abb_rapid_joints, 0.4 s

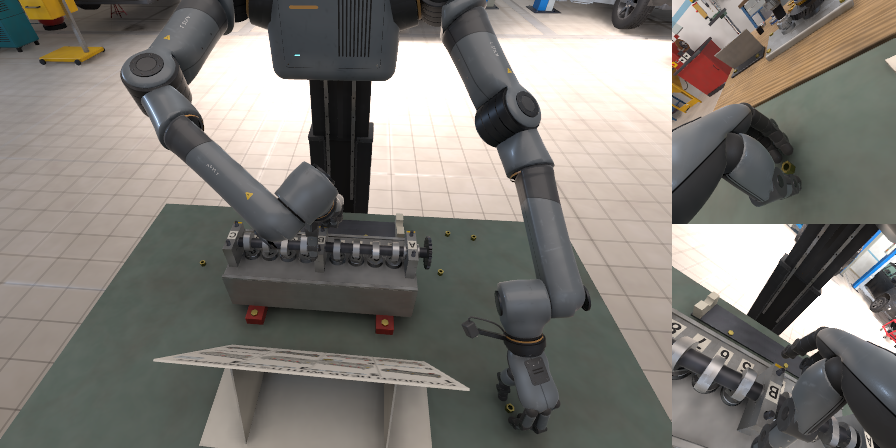R joints 66 29 -80 70 -72 90 57, 420 1 198, 1 0 -100, -99 13 -1, 69, tips 17 -12 122, 29 104 124, 6 43 72, -13 40 64. L joints 40 36 -47 27 -128 24 -154, 665 385 9, 0 0 -100, -93 -36 0, 26, tips 17 -26 124, 25 -68 125, 6 -68 125, -13 -40 67. Torso joints 830. Base. Camera 912 87 704, -72 -8 -69, -9 100 -2
T_ROB_R: MoveAbsJ [65.7,28.9,-80.3,70.0,-72.2,90.2,57.1], vmax, fine, tool0;
T_ROB_R: g_MoveTo 69.3;
T_ROB_R: Set_thumb [17.4,-12.1,121.8];
T_ROB_R: Set_index [28.8,104.0,124.2];
T_ROB_R: Set_middle [5.6,43.3,72.3];
T_ROB_R: Set_ring [-13.1,40.1,64.3];
T_ROB_L: MoveAbsJ [40.5,36.2,-47.0,26.8,-128.4,24.0,-154.2], vmax, fine, tool0;
T_ROB_L: g_MoveTo 25.6;
T_ROB_L: Set_thumb [17.3,-25.6,123.8];
T_ROB_L: Set_index [25.4,-67.7,124.6];
T_ROB_L: Set_middle [5.6,-67.8,125.0];
T_ROB_L: Set_ring [-13.1,-40.2,66.5];
Set_torso [830.0];
Set_base [0.0,0.0,0.0];

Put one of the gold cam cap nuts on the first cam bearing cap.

T_ROB_R: MoveAbsJ [66.9,35.6,-78.2,76.9,-70.4,92.9,58.7], vmax, fine, tool0;
T_ROB_R: g_MoveTo 69.6;
T_ROB_R: Set_thumb [17.5,-12.5,121.7];
T_ROB_R: Set_index [29.2,105.7,124.0];
T_ROB_R: Set_middle [5.6,43.9,74.4];
T_ROB_R: Set_ring [-13.1,40.2,66.7];
T_ROB_L: MoveAbsJ [40.5,35.7,-46.8,25.8,-128.2,23.6,-154.9], vmax, fine, tool0;
T_ROB_L: g_MoveTo 25.3;
T_ROB_L: Set_thumb [16.3,-26.7,122.8];
T_ROB_L: Set_index [25.3,-67.9,125.0];
T_ROB_L: Set_middle [5.6,-68.0,125.1];
T_ROB_L: Set_ring [-13.1,-40.2,66.7];
